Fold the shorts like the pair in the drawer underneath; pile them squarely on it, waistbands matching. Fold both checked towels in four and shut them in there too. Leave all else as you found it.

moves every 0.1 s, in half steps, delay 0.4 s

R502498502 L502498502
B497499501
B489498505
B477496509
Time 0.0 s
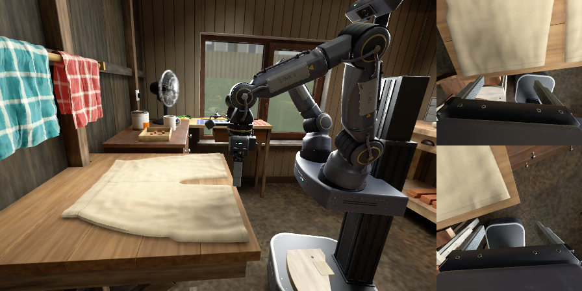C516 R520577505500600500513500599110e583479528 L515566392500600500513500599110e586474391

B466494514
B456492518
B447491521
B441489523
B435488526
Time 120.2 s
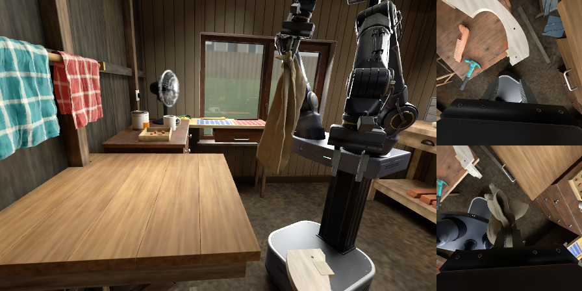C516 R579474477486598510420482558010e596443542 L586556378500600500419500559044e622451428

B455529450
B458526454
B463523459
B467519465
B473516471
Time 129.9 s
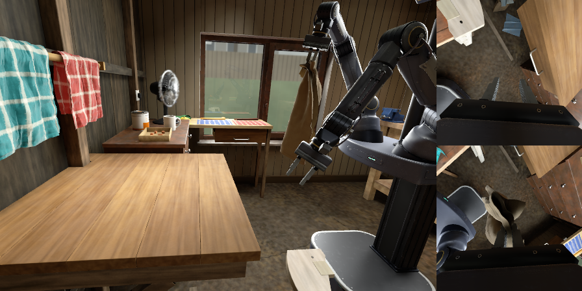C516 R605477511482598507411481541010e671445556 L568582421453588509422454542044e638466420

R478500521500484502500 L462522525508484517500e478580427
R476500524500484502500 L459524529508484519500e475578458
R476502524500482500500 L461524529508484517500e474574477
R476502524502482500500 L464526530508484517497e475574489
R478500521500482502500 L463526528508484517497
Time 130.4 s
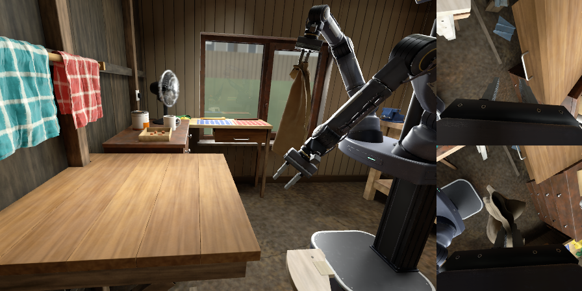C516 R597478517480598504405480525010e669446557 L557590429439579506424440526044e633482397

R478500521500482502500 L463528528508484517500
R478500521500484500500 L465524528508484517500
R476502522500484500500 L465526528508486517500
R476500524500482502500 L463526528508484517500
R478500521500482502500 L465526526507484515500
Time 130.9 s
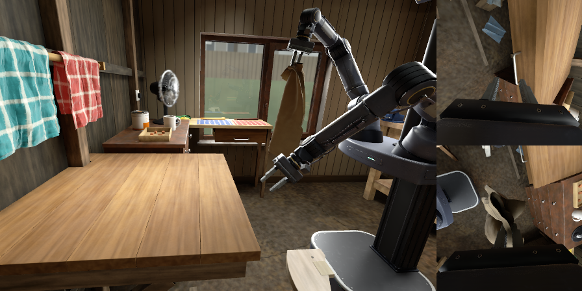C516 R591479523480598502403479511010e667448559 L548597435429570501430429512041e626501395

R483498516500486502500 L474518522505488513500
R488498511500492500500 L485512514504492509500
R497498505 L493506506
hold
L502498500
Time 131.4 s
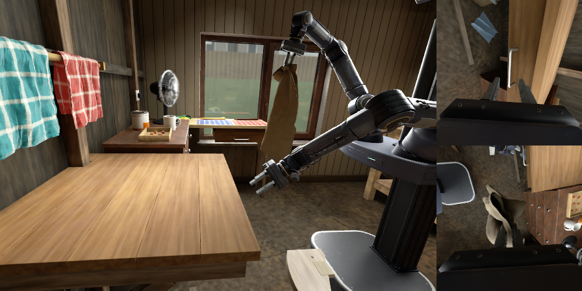C516 R584480529479598498402479494010e663450560 L537604443419559494441419497041e622517401

hold
hold
hold
hold
R503496497 L500496500
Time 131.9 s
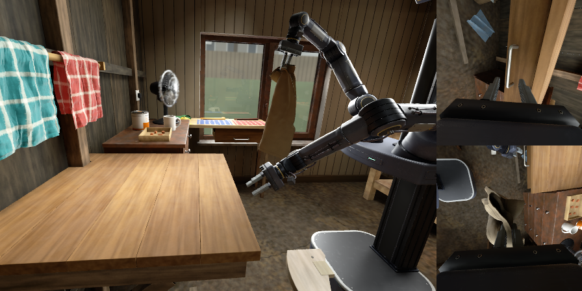C516 R583480529479598498402479493010e662451561 L536605444418558494443418495041e621519402

hold
hold
hold
hold
hold
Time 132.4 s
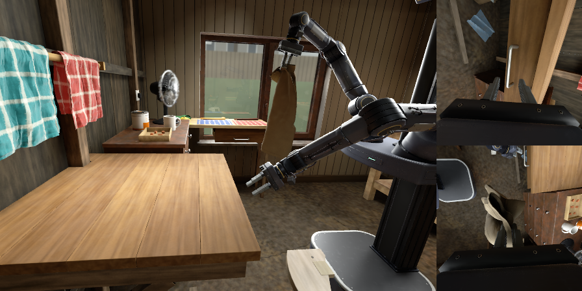C516 R583480529479598498402479493010e662450560 L536605444418558494443418495041e621519403

hold
hold
hold
hold
hold
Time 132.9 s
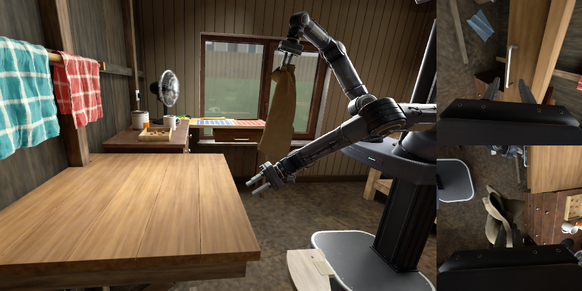C516 R583480529479598498402479493010e662451560 L536605444418558494443418495041e621519403

hold
hold
hold
hold
hold
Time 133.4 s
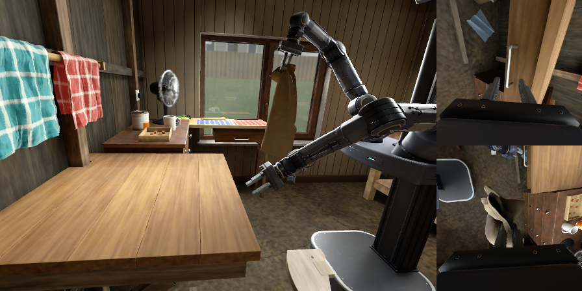C516 R583480529479598498402479493010e662450560 L536605444418558494443418495041e621519403

hold
hold
hold
hold
hold
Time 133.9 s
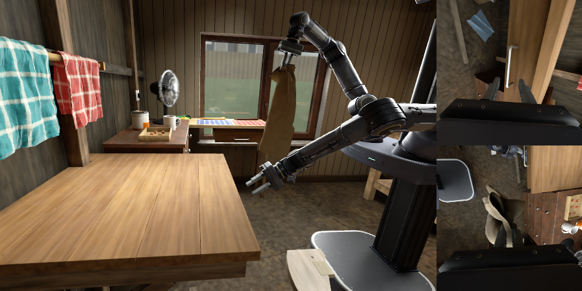C516 R583480529479598498402479493010e662450560 L536605444418558494443418495041e621519403

hold
hold
hold
hold
hold
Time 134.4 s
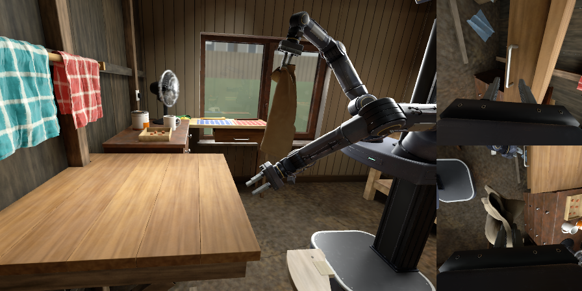C516 R583480529479598498402479493010e662450560 L536605444418558494443418495041e621519403

hold
hold
hold
hold
hold
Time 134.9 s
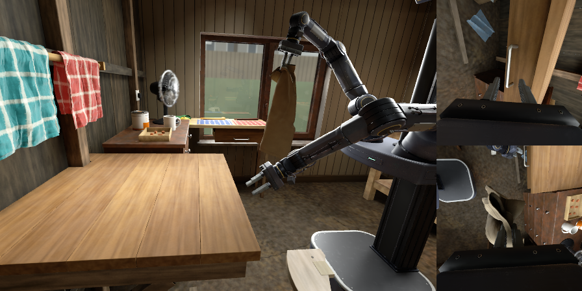C516 R583480529479598498402479493010e662450560 L536605444418558494443418495041e621519403

hold
hold
hold
hold
hold
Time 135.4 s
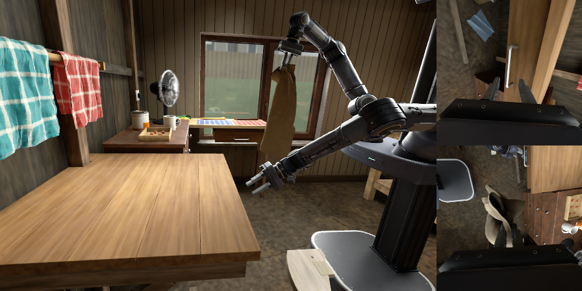C516 R583480529479598498402479493010e662450560 L536605444418558494443418495041e621519403

hold
hold
hold
hold
hold
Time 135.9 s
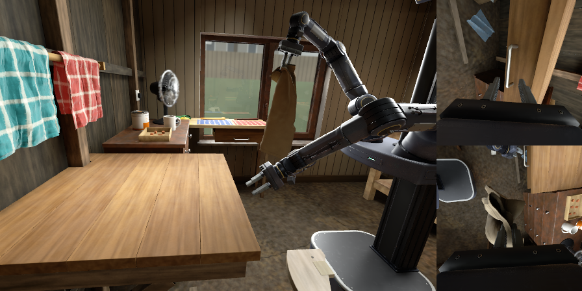C516 R583480529479598498402479493010e662450560 L536605444418558494443418495041e621519403

hold
hold
hold
hold
hold
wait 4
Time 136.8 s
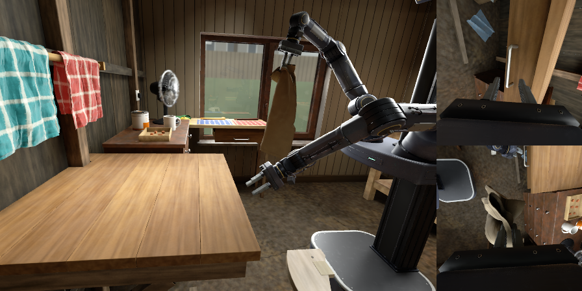C516 R583480529479598498402479493010e662450560 L536605444418558494443418495041e621519403

L492506500
L479514498
L469524497
L460528496500500500497
L456530495
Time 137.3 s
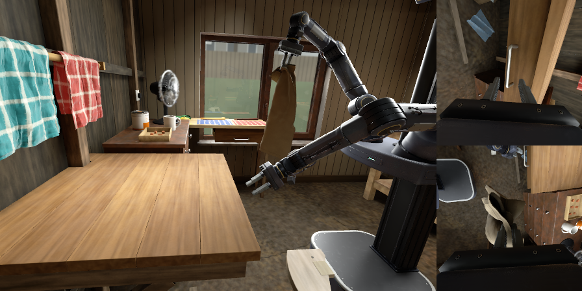C516 R583480529479598498402479493010e662450560 L535606444418558494443418495041e621520403

L454530496498500502495
L454532496
L456532497
L466522495
L479514496
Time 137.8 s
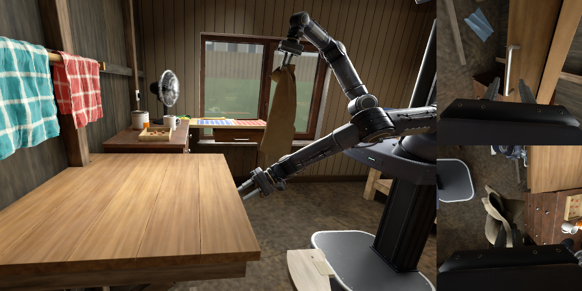C516 R583480529479598498402479493010e662450560 L524613443418557493443418496036e620529410

L489506498
hold
hold
hold
hold
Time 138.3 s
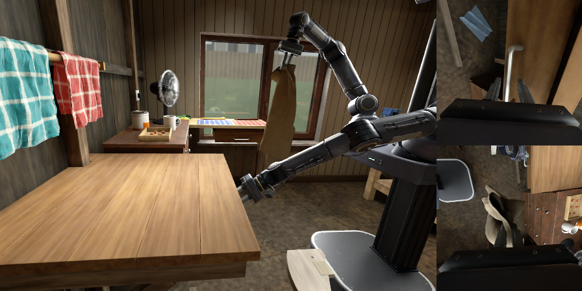C516 R583480529479598498402479493010e662450560 L516619442418557493443418496036e620538418

hold
L503498497
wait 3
L504498499500500500464
hold
hold
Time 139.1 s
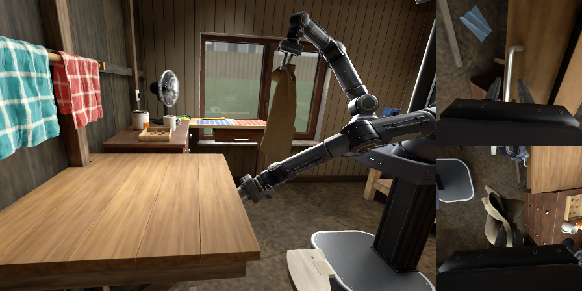C516 R583480529479598498402479493010e662450560 L516619442418557493443418496036e620538418

hold
hold
hold
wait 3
L500494500
hold
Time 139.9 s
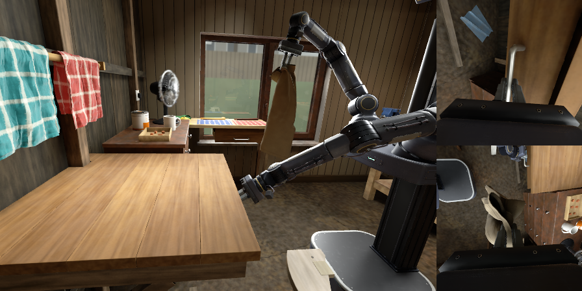C516 R583480529479598498402479493010e662450560 L516620442418557493443418495012e620538418

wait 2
L506494501
L516494501
L533494503
L548494504
L554494505
L556494504
L556494504
L556494504
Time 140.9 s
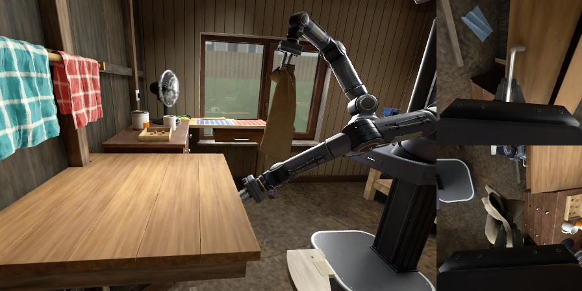C516 R583480529479598498402479493010e662450560 L521620443418557493443418495012e620536414

L554494505
L556494504
L556494504
L556494504
L556494504
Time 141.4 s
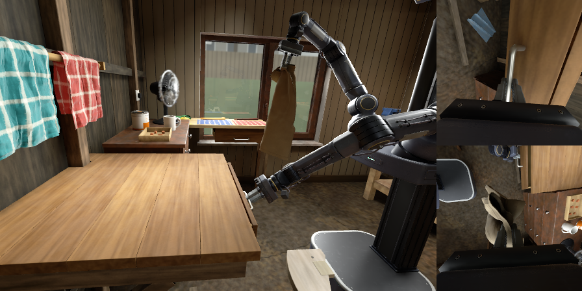C516 R583480529479598498402479493010e662450560 L535620444418557493444418495012e621532406

L556494504
L556494504
L556494504
L556494504
L556494504
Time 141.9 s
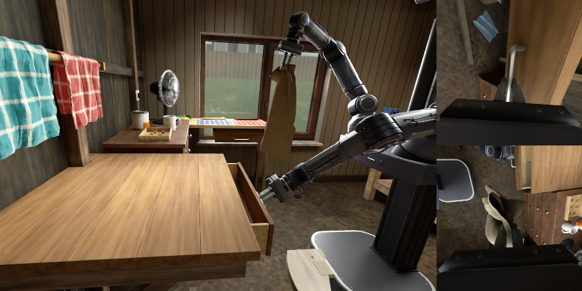C516 R583480529479598498402479493010e662450560 L548620445418557493444418495012e622530402

L558494504
L556494504
L558494504
L558494502
L558494504
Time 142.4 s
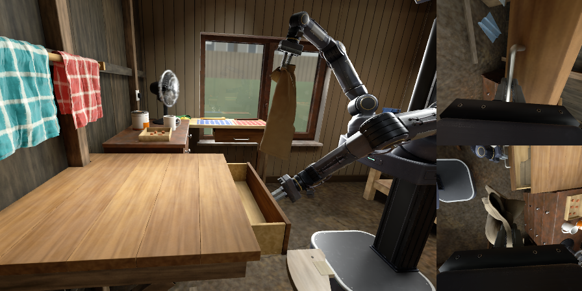C516 R583480529479598498402479493010e662450560 L561620446418557493444418495012e623529399

L556494502
L558494502
L558494502
L558494502
L558494504
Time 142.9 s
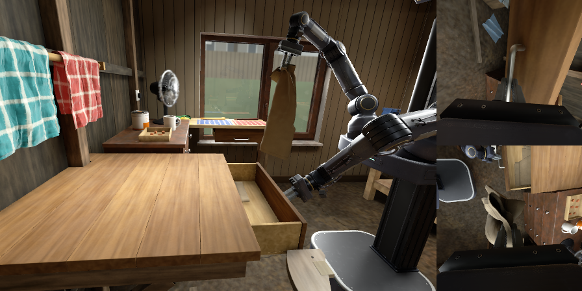C516 R583480529479598498402479493010e662450560 L573620447418557493444418495012e624530397

L560494503
L558494502
L558494502
L558494502
L560494501
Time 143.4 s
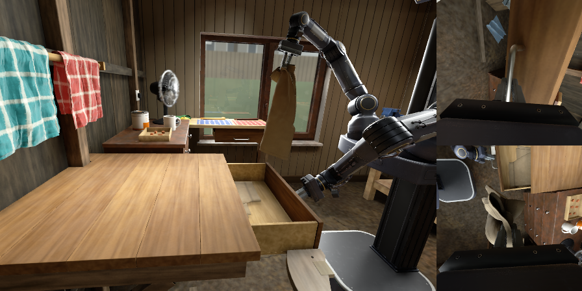C516 R583480529479598498402479493010e662450560 L587620449418557493444418495012e624533397

L558494502
L551494501
L543494501
L531494499
hold
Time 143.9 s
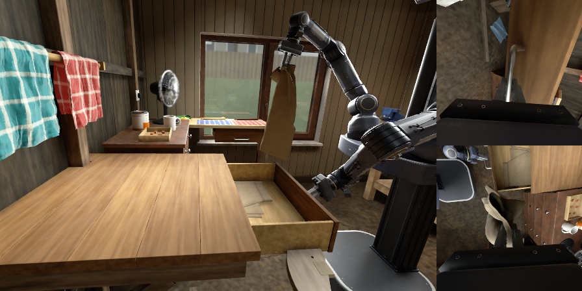C516 R583480529479598498402479493010e662450560 L600620450418557493444418495012e625537397

hold
hold
hold
L512494497
L516494499
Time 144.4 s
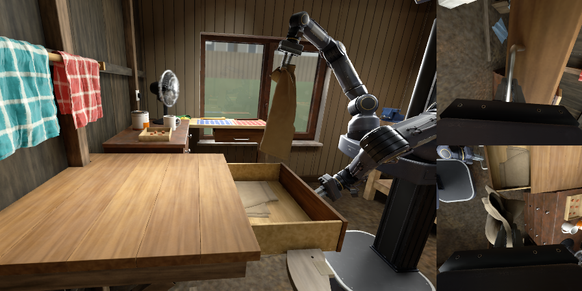C516 R583480529479598498402479493010e662450560 L603620450418557493444418495012e625539398

L520494498
L522494497
L522494497
L522494497
L522494497
L522494497
L520494498
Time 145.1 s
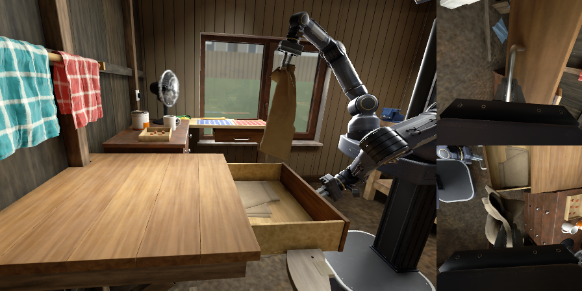C516 R583480529479598498402479493010e662450560 L606620450418557493444418495012e625540399

L520494498
L520494498
hold
hold
hold
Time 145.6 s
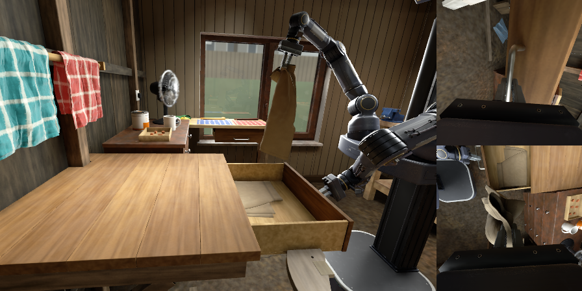C516 R583480529479598498402479493010e662450560 L609620451418557493444418495012e625542399

L502498500500500500500
hold
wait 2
L500500500
hold
hold
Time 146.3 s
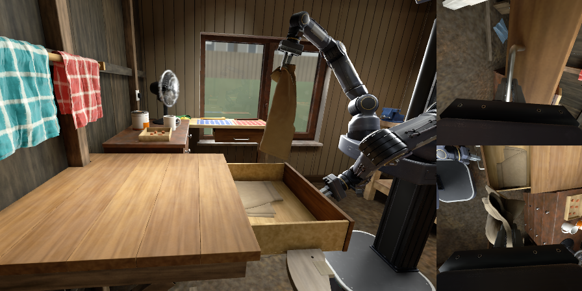C516 R583480529479598498402479493010e662450560 L609620451418557493444418495012e625542399

hold
L500500500500500500524
hold
hold
hold
L502498500
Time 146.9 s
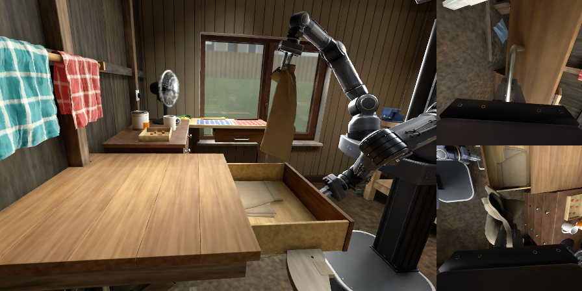C516 R583480529479598498402479493010e662451560 L609620451418557493444418495012e625542399

hold
hold
hold
hold
L508498498501500494500
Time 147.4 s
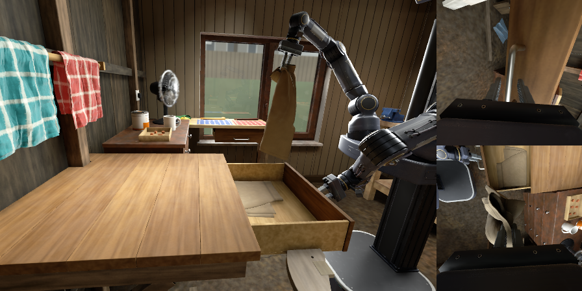C516 R583480529479598498402479493010e662451560 L609620451418557493444418495036e625542399

L516496497499500486500
L516496497500500480500
L512496499500500473500
L510494500502500473500
L511492502502502471500
L512490499502502473500
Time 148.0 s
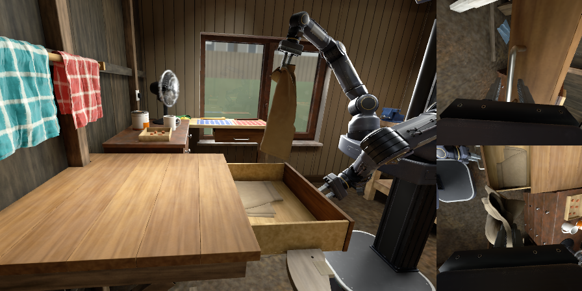C516 R583480529479598498402479493010e662451560 L611619450425566493435424495036e625539397

L512486499502500473503
L515476501502500471500
L517464502502500471500
L521450502502500473500
L521442502502500473500
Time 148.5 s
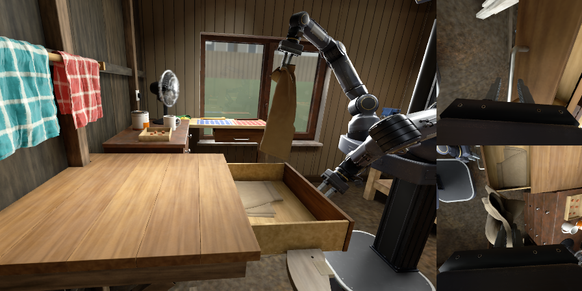C516 R583480529479598498402479493010e662451560 L614617451444583495417444494036e626527392

L518444500505500474500e520428477
L513446501509500476500e528438467
R505498497 L508452498515502482500e536452457
R508498492 L503456495520504489503
R515498484 L501458487525506493500
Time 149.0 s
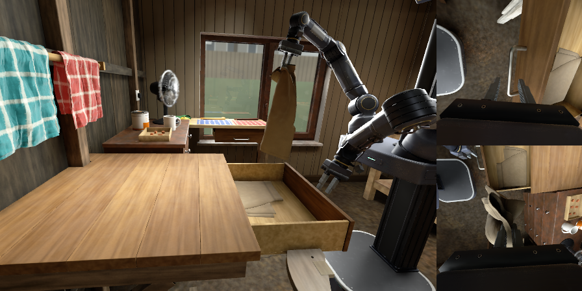C516 R583480529479598498402479493010e662450560 L618605451464593497407464493039e628508388

R518498480 L498458482527504492500
R521498475 L496458474525504493500
R526500470 L495460468525504493500e576466443
R531500463 L492460463525504493500e580474444
R534500458 L491460457525504493500e580488446
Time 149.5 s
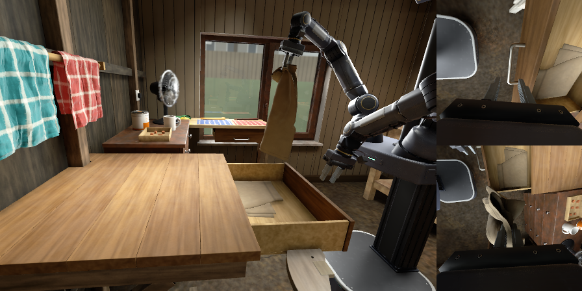C516 R585480526479598498402479493010e663450560 L619593449475596516403476491041e642496373

R535502455 L487460452525506493500e583506441
R538502451 L486462444525506493500e583534439
R542502448 L485464440525506493500e576556445
R545502443 L484466436525504493500
R550502438 L481466431525504493500
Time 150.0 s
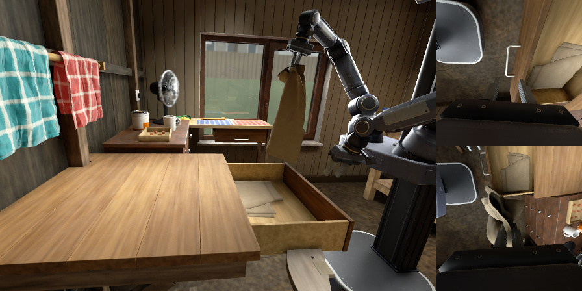C516 R592481516479598498402479493010e667448559 L616582438483591538402485490042e663490358

R551502436 L478466429525506493500
R553504433 L475468424525506493500
R555504433 L472470420525506493503
R545502445 L478478435520504496500
R533502462 L484484456514502497500
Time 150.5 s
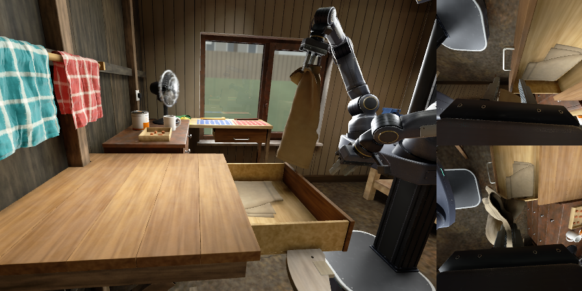C516 R604482501479598499402479493010e669446556 L611573421491581558400494492042e680505347

R519500482 L493492477
R507498496
hold
hold
hold
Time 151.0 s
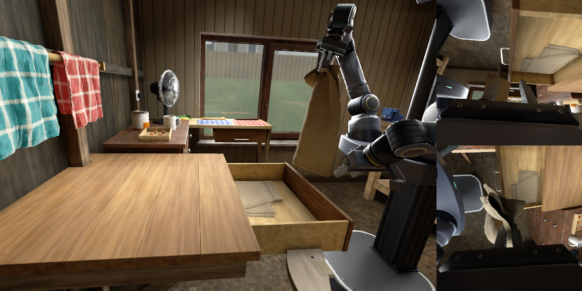C516 R614484488479598499402479493010e668445552 L605568405496571571400500494045e683514345

hold
hold
hold
R503498505 L501498504
hold
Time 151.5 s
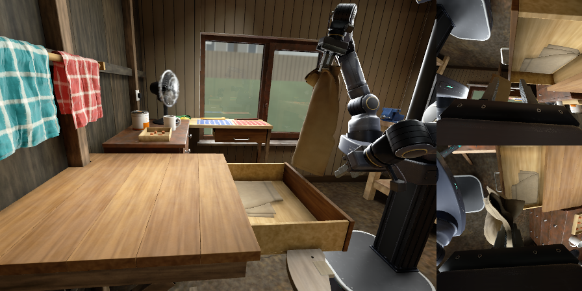C516 R614484488479598498402479493010e668445552 L605568405496571570400500494045e683514345

hold
hold
hold
hold
hold
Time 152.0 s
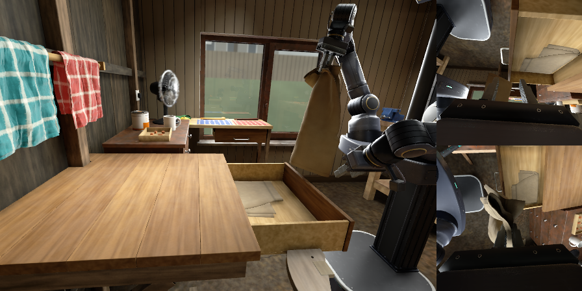C516 R614484488479598498402479493010e668445553 L605568406496571570400500494045e683514345

hold
B503501500
B513503501
B528507502
B542511503
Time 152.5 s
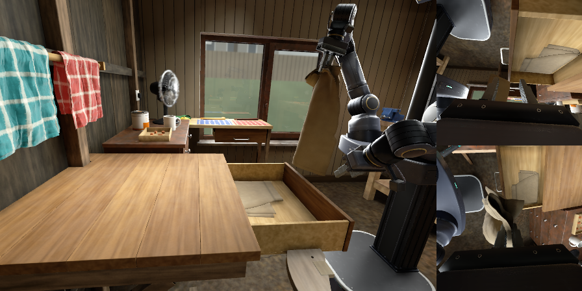C516 R614484488479598498402479493010e668445553 L605568406496571570400500494045e683514345

B551513503
R498498500502500500500 B557514503
B559515503
B555514503
B548512503
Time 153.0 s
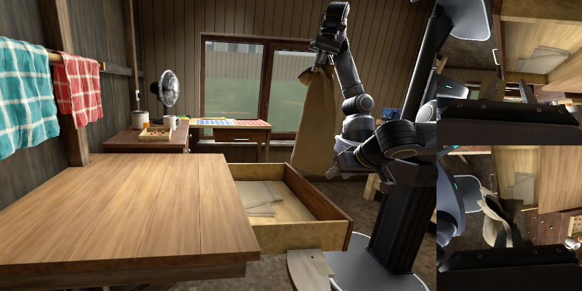C516 R598484482479598498403479492010e652445547 L590568400495571570400500493045e668514340

B538509502
B523506501
B510503501
hold
hold
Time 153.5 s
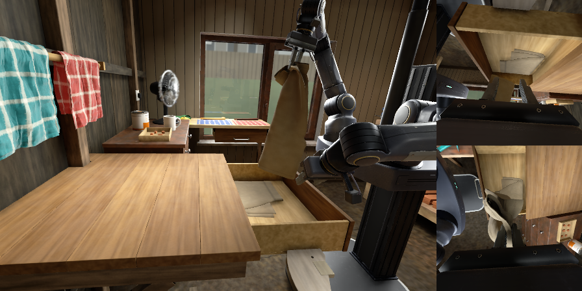C516 R571484472480598499403480491010e625445538 L564568390495571570400500492045e643514331

hold
hold
hold
hold
hold
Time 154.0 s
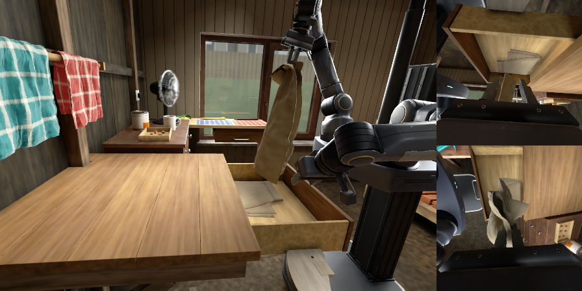C516 R570483472479598499403479491010e622445537 L563568389494571570400500492045e641514330

hold
hold
hold
hold
hold
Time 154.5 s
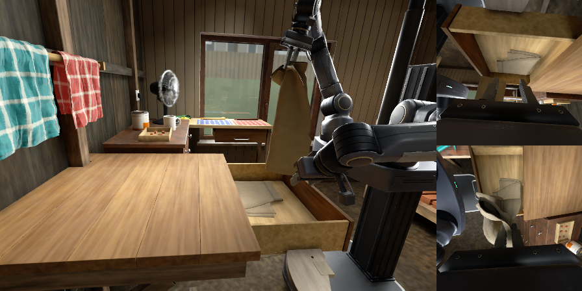C516 R569484471479598499403479491010e622445537 L562568389494571570400500492045e641514330

hold
hold
hold
hold
hold
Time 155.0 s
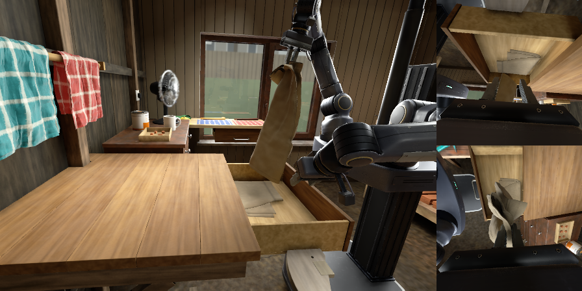C516 R569484471479598499403479491010e622445537 L562568389494571570400500492045e641514330

hold
hold
hold
hold
hold
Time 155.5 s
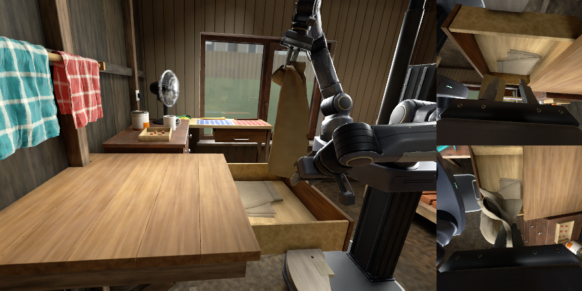C516 R569484471479598499403479491010e622445537 L562568389494571570400500492045e641514330

hold
hold
hold
hold
hold
